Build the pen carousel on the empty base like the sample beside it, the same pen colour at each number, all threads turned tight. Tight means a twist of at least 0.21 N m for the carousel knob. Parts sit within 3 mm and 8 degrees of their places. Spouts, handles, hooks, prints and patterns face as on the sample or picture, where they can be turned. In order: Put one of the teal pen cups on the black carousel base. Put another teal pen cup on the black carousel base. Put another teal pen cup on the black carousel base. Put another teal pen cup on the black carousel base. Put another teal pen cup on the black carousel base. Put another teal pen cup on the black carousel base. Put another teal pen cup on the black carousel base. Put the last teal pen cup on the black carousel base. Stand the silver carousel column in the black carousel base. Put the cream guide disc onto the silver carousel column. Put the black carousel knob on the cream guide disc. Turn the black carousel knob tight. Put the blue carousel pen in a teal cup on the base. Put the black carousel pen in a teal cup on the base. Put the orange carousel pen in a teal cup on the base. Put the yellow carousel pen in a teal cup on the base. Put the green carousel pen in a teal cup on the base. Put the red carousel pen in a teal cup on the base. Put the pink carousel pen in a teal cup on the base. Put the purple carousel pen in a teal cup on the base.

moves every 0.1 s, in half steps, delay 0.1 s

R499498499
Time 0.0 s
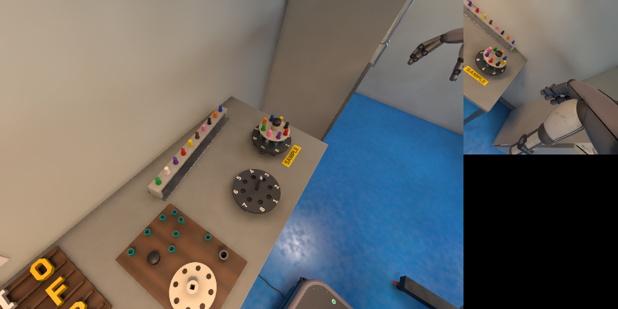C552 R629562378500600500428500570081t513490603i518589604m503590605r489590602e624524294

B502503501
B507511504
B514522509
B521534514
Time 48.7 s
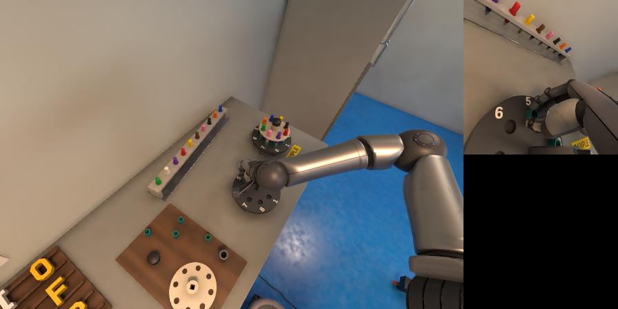C552 R518644340501600502474498597012t513526605i521550605m506549606r491535547e595576319

R493474496500498500500t500497500i500504500m500504500
R474468484500492500500t500498500m500505500r500500501
R450470467500484500500t500500499r500499504
R418476451500476500500t500501500i499501500r500498505e435476506
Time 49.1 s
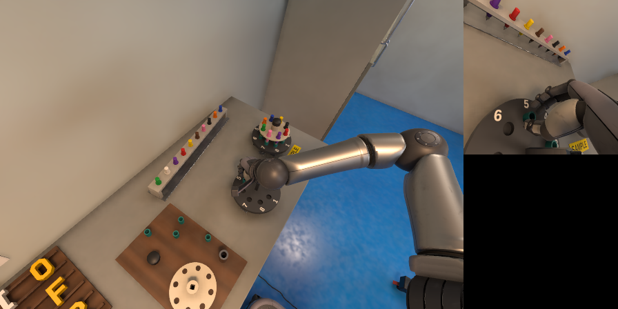C552 R514640338501600502470498595019t513524604i521554605m506555606r492535550e594574319

R393484436499470501500r500499505e412474506
R378492425497466500500m500500499r500500504e395476502
R371496421497464500500
R370498420499462501500
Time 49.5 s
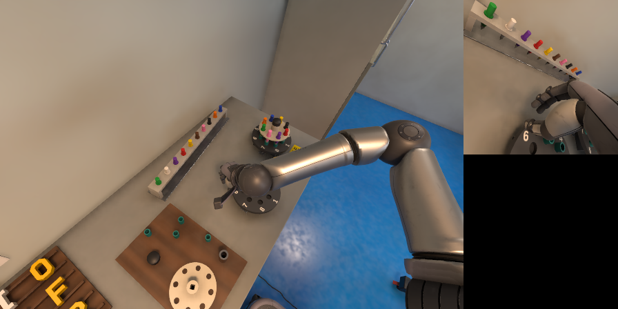C552 R495638327501600501454500589018t513524605i520555605m506555605r492534555e579570320

R371500418499462501500
R371498418499462501500
R372500420499464501500e388502471
R370500420499464501500
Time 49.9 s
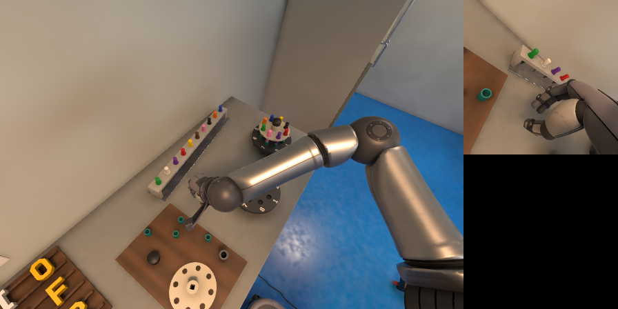C552 R476638315501600501437500578018t513524605i520555605m506555605r492534555e561568317

R371502421499464501500
R374504421499462501500
R378508423499464501500
R397514435500470503500e419526455
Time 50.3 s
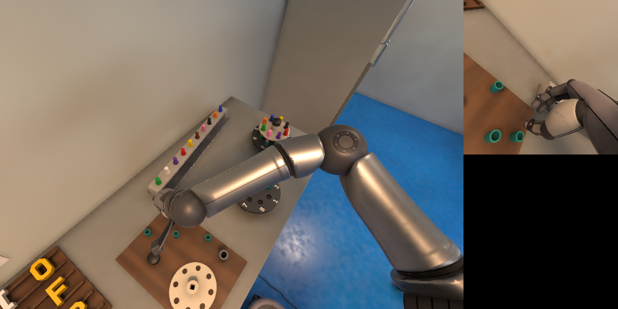C552 R458639305501600500425501566018t513524605i520555605m506555605r492534555e545570310

R422516449500476503500e439528464
R454514469
R476508484
hold
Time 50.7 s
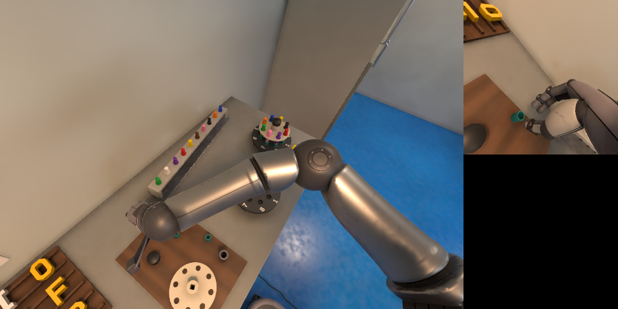C552 R448642299500600500418500558018t513524605i520555605m506555605r492534555e537573305

R499500496500498500500
hold
R501498499
hold
R501500499t500496500i500504500m500504500
R501510499t500494500i500505500m500505500
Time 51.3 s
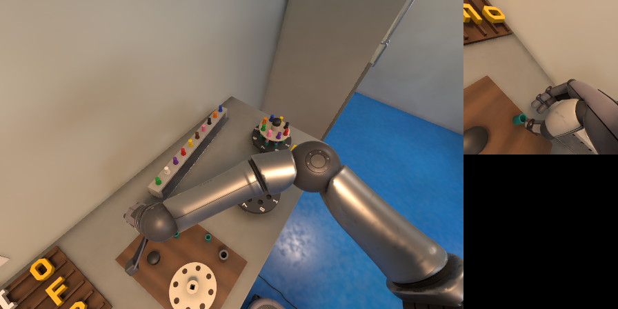C552 R448642299500600500418500557018t513524605i520555605m506555605r492534555e537573305

R501522499
R501532499
R501536499i500501500
R501534499
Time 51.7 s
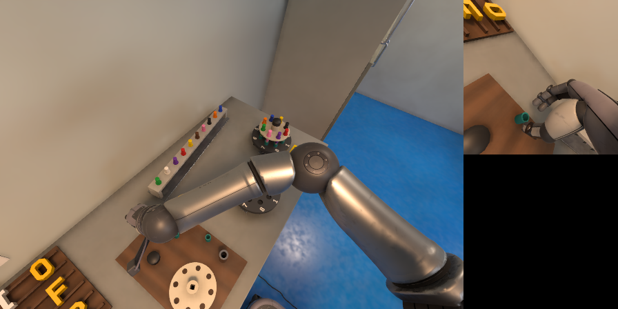C552 R448645299500600500418500557029t513519605i520560605m506560605r492534555e536575305

R501528499
hold
hold
R500502497
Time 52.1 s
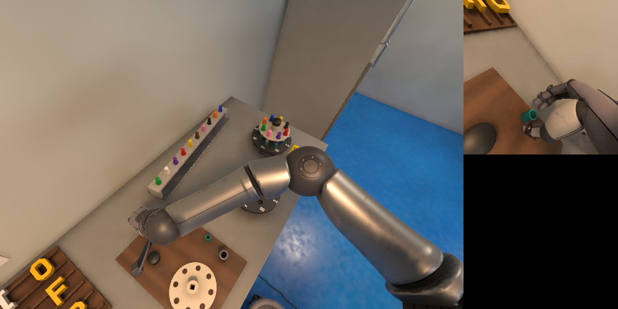C552 R448649299500600500418500557029t513518605i520560605m506560605r492534555e536577305

hold
hold
hold
R501500499t500505500i500495500m500496500
R501502499t500506500
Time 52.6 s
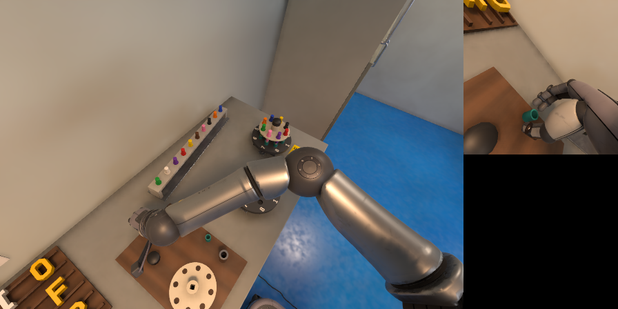C552 R448650299500600500418500557025t513521605i520558605m506558605r492534555e535577305

Rt500506500i500495500m500495500
Rt500505500i500494500m500495500
Rt500505500i500495500m500495500
Rt500505500i500494500m500495500
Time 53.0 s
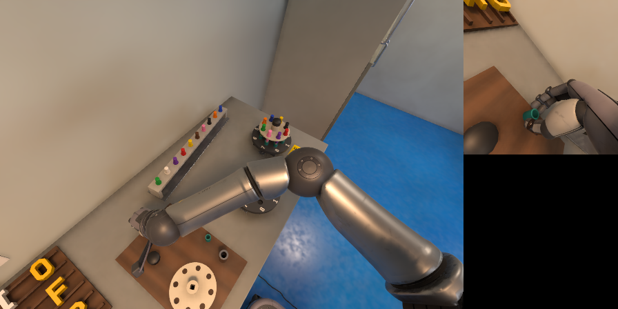C552 R448650299500600500418500557012t513527605i520551606m506552605r492534555e535577305

Rt500505500i500494500m500495500
R500496497t500500499i500499499m500495500
R504480499t500503499i499497499m500499500
R513464502t501509498i499495499m499499499r500500499
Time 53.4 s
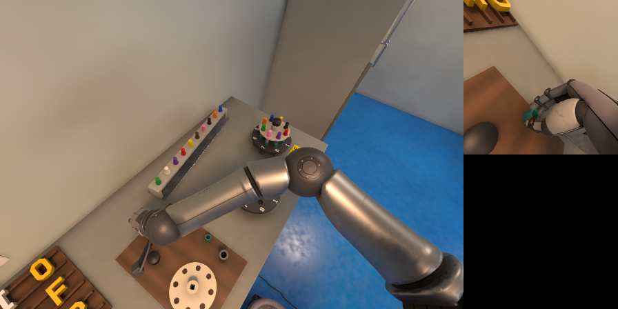C552 R448650299500600500418500557011t513526605i520550606m506549606r492534555e536577305

R539448515t501513496i499494498m499498498r500500497e543470528
R570444530t501511497m500497498e572466545
R602452547i499493498m500496498e600468557
R623462558m500495498r500500498e623474560
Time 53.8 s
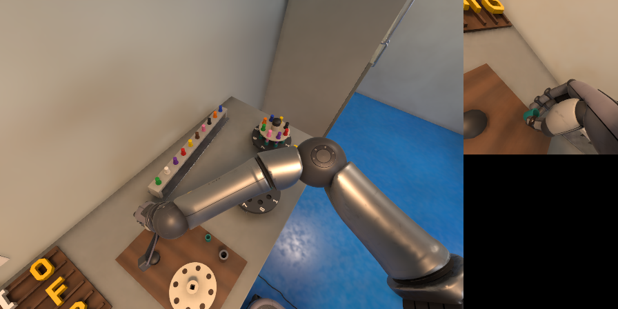C552 R456642303500600500418500557008t513529604i520549606m505550605r492534552e544572310

R635472562r500500498
R639480564
R642486564r500500498
R642488564
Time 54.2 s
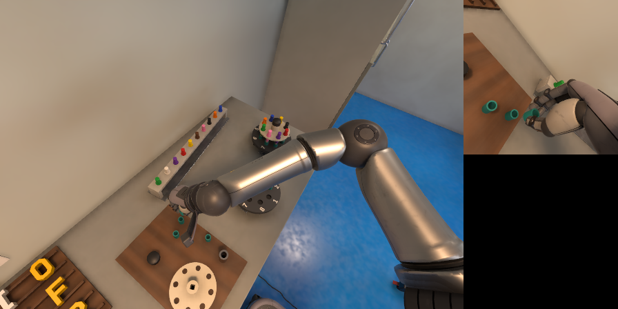C552 R477639313500600500418500557008t513529605i521549606m505549605r492534550e566569318

R642490564
R641492562r500501498
R640494561
R635498559
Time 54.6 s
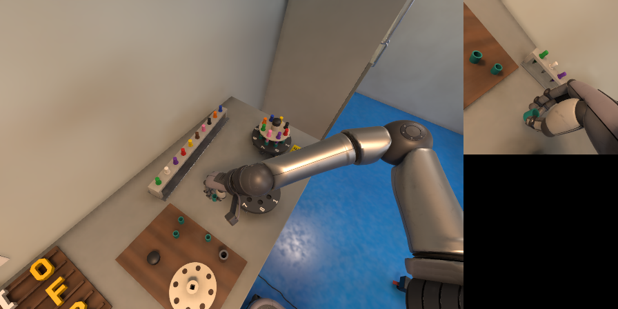C552 R499637324500600500418500557008t513529605i521549606m505549605r492535548e591573320

R613506550
R588512538r500501499
R553512521
R527508511
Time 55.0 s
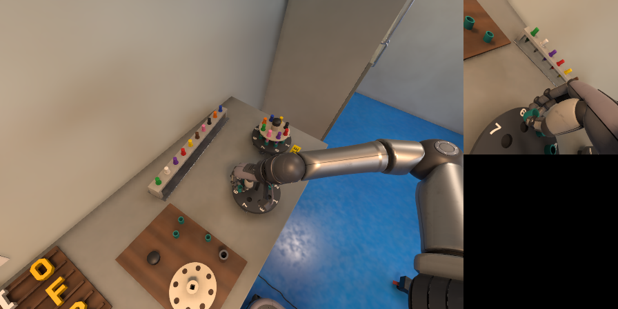C552 R515639331500600500418500557008t513529605i521549606m505549605r491536547e608581316

hold
hold
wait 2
R499506501498500504500
R499512501497500508500
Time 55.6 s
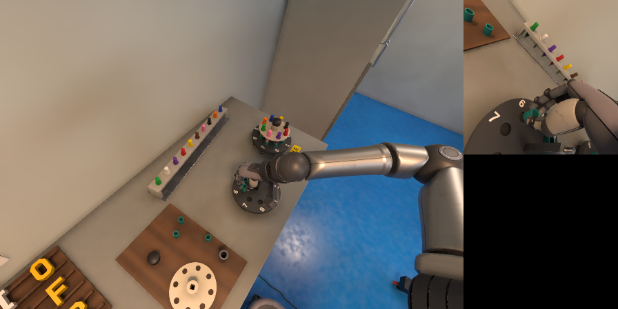C552 R516639331500600500418500557008t513529605i521549606m505549605r491536547e610582315

R500514503
R500512500
R499510499
R499512499
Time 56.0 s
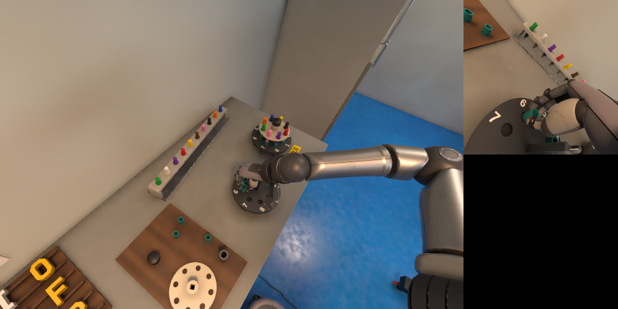C552 R516641332496600498418498557008t513529605i521549606m505549605r491536547e611583315

R499514499
R499514499
R499510499
hold
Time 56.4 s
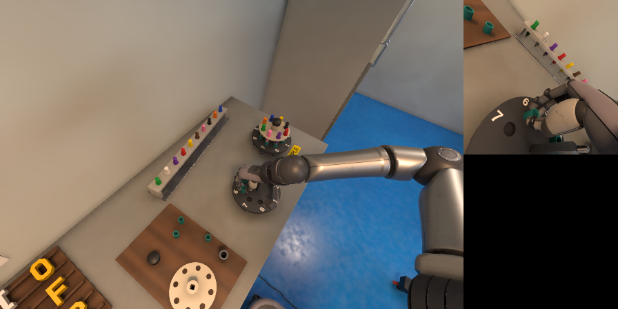C552 R516644332496600498418498557008t513529605i521549606m505549605r491536547e610583315

hold
hold
hold
Ri498493497m500497499
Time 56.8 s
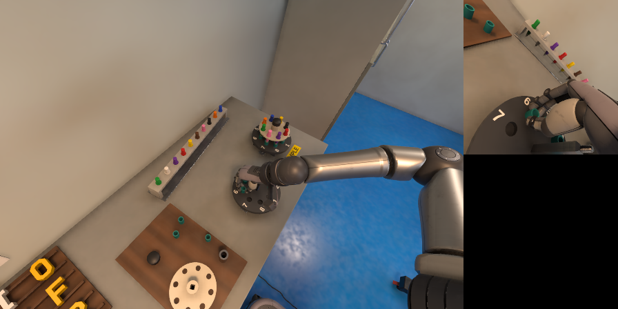C552 R516644332496600498418498557008t513529605i521549606m505549605r491536547e610583315

R500500500
hold
hold
hold
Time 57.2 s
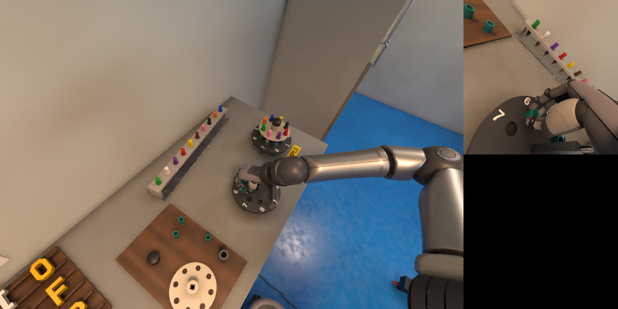C552 R516644332496600498418498557008t513529605i520548606m505549605r491536547e610583315

R499502499t500505499i499497499m500498499
R499504499t500499500i500499500m500499500
Rt500499500i500501500m500502500
R499500499t500498500i500503500m500503500
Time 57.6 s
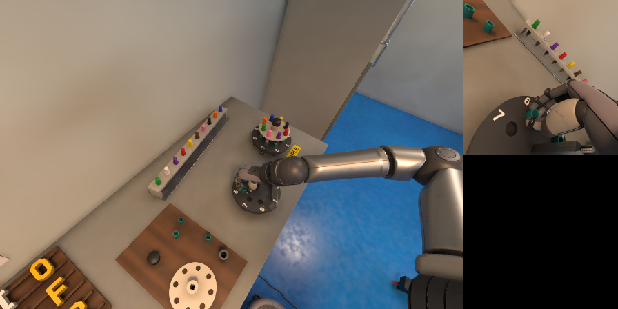C552 R516644332496600498418498557010t513527605i521549606m505550605r491536547e610583315

R497486497t500497500i500504500m500505500
R490472495500498500500t500496500i500504500
R467466482500492500500t500498500i500504500r500499502
R436468467501486499500r500499504e446468521
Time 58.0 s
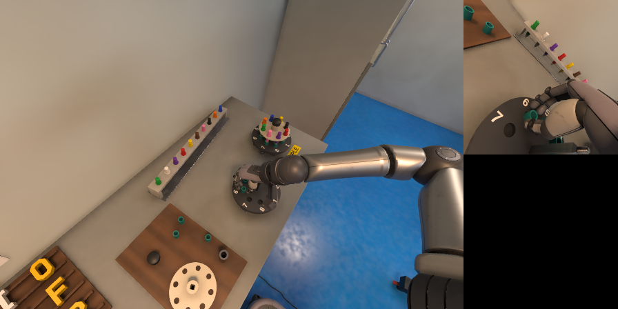C552 R514641331496600498417498556019t512523605i521554606m505554605r492535548e609582315

R403478449503480497500r500499504
R376486435503474497500r500499505
R361494428503470497500r500499504
R355498425500470497500r500499504
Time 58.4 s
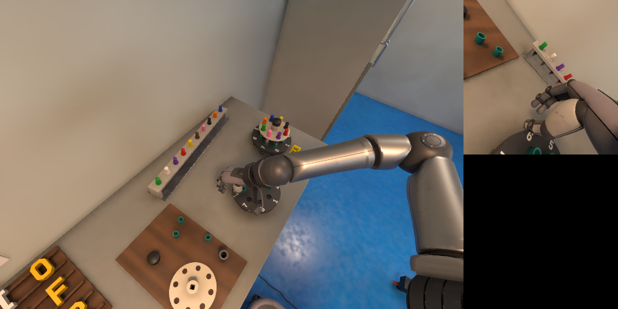C552 R499639324498600499411499546019t512523605i521555606m505555605r492534553e592574320

R355502422501470499500e343470499
R361508425501470499500
R382514435501474499500
R408518449501478499500
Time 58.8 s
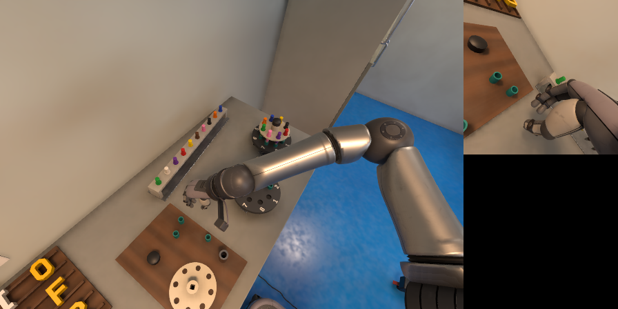C552 R475640312500600500405500530019t512523605i521555606m505555605r492534555e569570319

R444516467
hold
hold
hold
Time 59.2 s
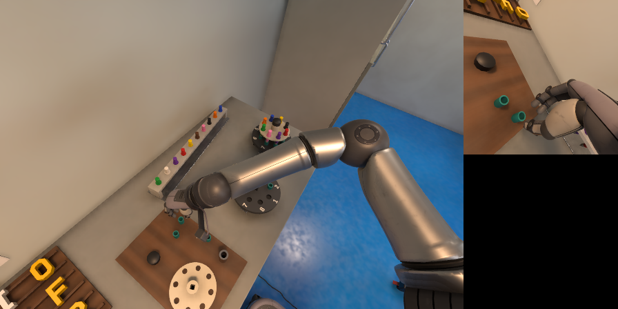C552 R470642309500600500403500526019t512523605i521555606m505555605r492534555e561570317

hold
hold
hold
hold
R500496497
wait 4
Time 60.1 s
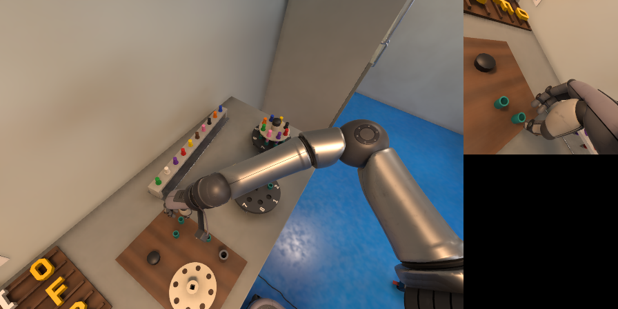C552 R470642309500600500403500526019t512523605i521555606m505555605r492534555e561570317

R500510497t500495499i499505499m500506500
R500522497
R502534496t500496500
R500538497i500501500
R500534497
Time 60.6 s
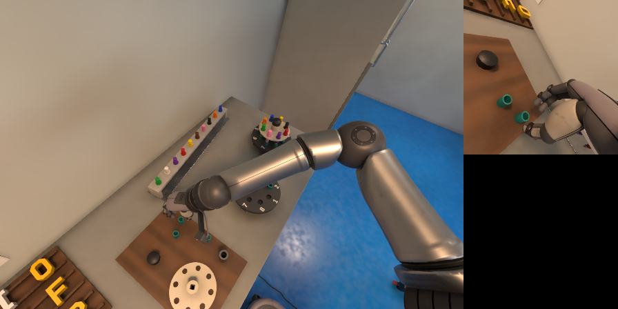C552 R470647309500600500403500526029t512518605i520560605m505560605r492534555e560572317

R500528497
hold
hold
R500502497
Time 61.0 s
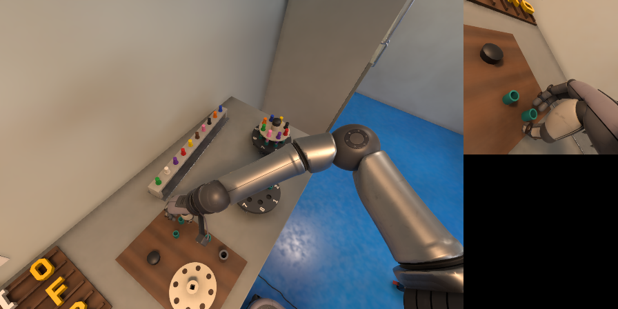C552 R470650309500600500403500526029t512518605i520560605m505560605r492534555e559573317

hold
hold
R500500497t500507499i500496500m500495500
R500502497
Rt500506500i500496500m500495500
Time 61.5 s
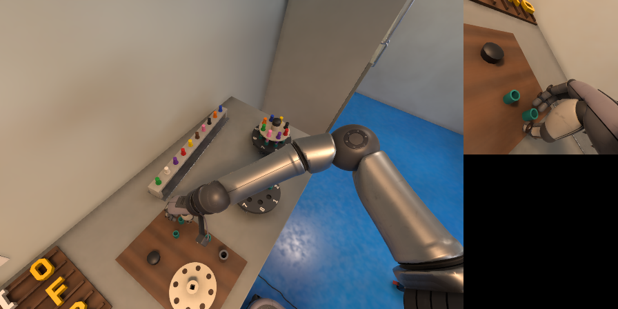C552 R470650309500600500403500526021t512523604i520557605m505557605r492534555e559573317

Rt500503500i500496500m500495500
Rt500503500i500496500m500495500
Rt500504500i500496500m500495500
Ri500496500m500495500
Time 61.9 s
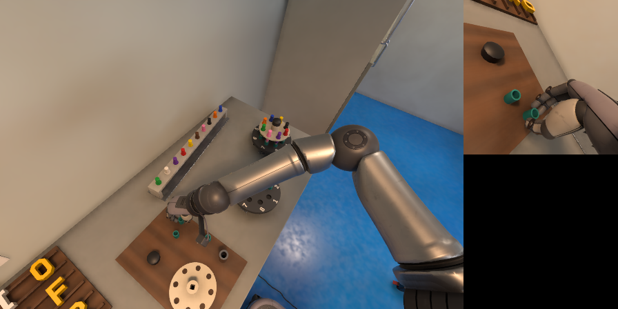C552 R470650309500600500403500526012t512527604i520552605m505551605r492534555e559574317

R500496497t500499500i500496500m500497500
R503480497500496500500i500495500m500500499
R513462502500492500500t501505499i500500499m500498499
R544446511500484500500t501511497i499500499m500497498r500500498e560480512
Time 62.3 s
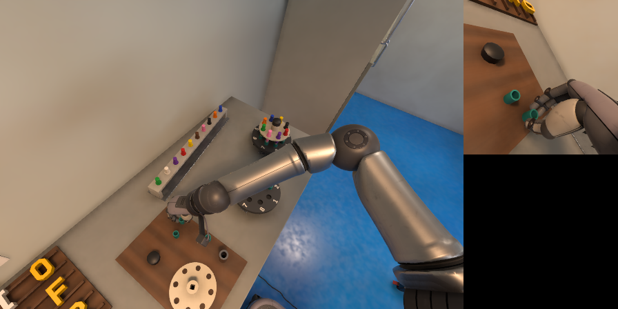C552 R471648309500600500403500525011t512526605i520549605m505550605r492534555e560572317

R579442522500474500500t501508498i500501499m500497499e601482517
R612448535500466500500i499498500r500500497e635494518
R635458541500460500500m500496499e657510512
R646470544500458500500t500506498i499496499r500500498e667532502
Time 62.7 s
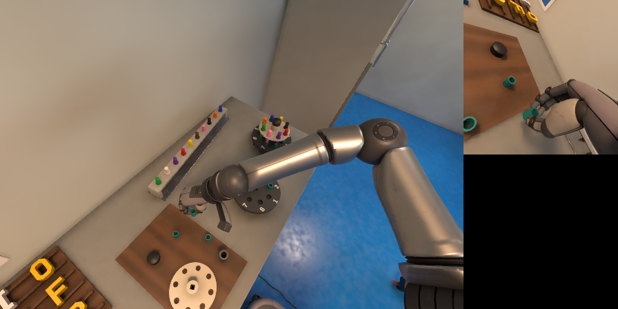C552 R485640314500600500400500510009t513529604i520551605m506550605r492534552e578571320

R650480543500456500500t500507498m499495498r500500498
R652488542500456500500r500500498
R647494540499456501500r500500498
R626502535497462500500r500500498
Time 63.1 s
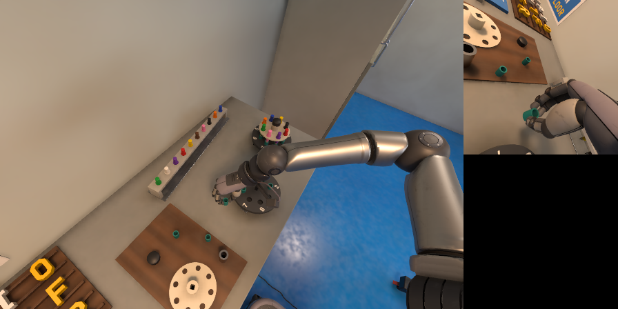C552 R510638322500600500401500485009t512528604i520551605m505549605r492534550e602578318

R598508526499470499500
R560510517
Rr500501499
R511504503500496500500t501505499i500498499m500498499
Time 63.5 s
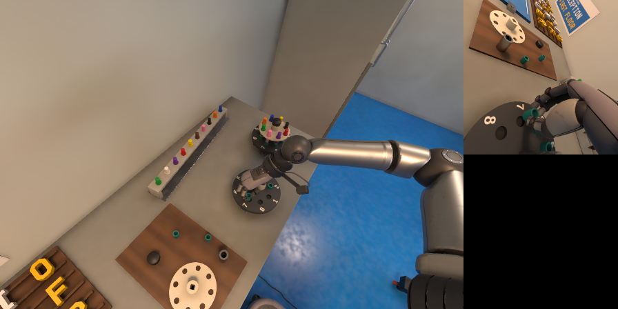C552 R520639324500600500403500475009t512528604i520551605m505549605r492534549e612584314

Rr500501500
R501500499r500501500
Rt500505499
hold
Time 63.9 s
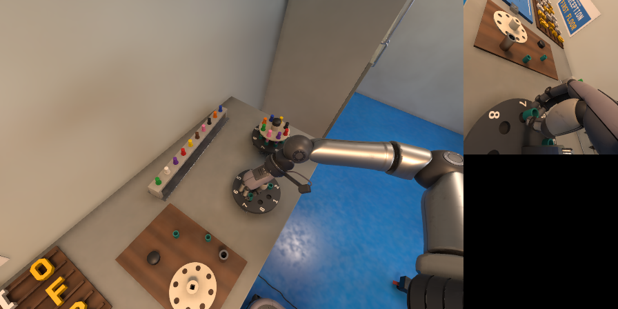C552 R521639324499600500403499474009t513528604i520551605m505549605r492535548e613584313

R499504499
R499508501503500500500
R499510501
R500510500
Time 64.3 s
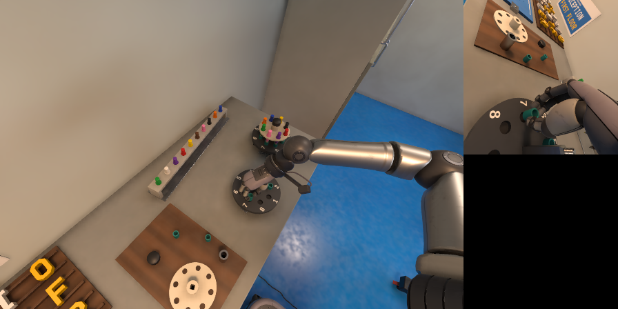C552 R521640325499600501403500474009t512528604i520551605m505549605r492535548e613584313

R499510499
R500512497
R499514499
R499514499
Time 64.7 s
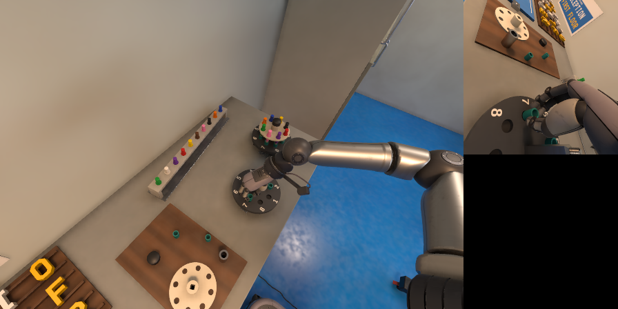C552 R521642325499600501403500474009t512528604i520551605m505549605r492535548e613584314

R499510499
hold
hold
hold
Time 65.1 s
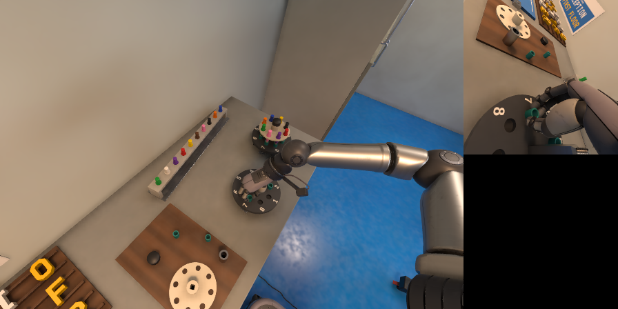C552 R521644325499600501403500474009t512528604i520551605m505549605r492535548e612584314

R500500497t500504499r500500501
R500502497t500501500i500499500m500499500r500500501
Rt500499500i500501500m500501500r500500499
R499498499t500498500i500502500m500502500r500500499
R499486499t500497500i500504500m500504500
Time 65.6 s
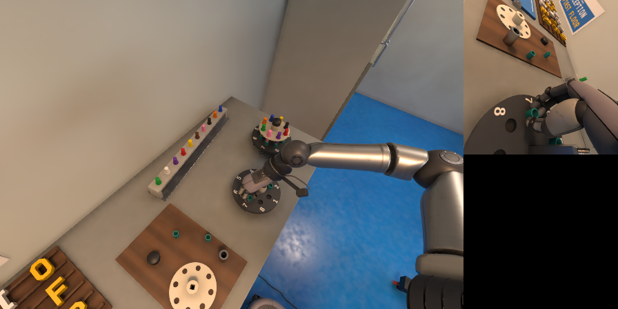C552 R521644325499600501403500474012t512527605i520552605m505550605r492535548e612584314

R493474496500498500500m500503500
R472468485500494500500t500498500i500501500m500503500r500499502
R446470471500490500500r500499504
R412478456500484500500r500499505
